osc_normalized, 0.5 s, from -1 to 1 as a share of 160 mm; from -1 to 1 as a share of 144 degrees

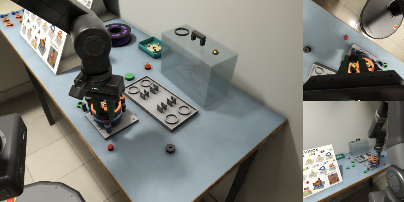R 427 -53 86, 0 0 -100, -85 53 0, 25. Base. Camera 407 -542 567, 22 70 -68, 95 -31 -1

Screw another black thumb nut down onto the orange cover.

[-0.001, 0.002, 0.006, 0.000, 0.000, -0.096, 0.28, 0.000, 0.000, 0.000]
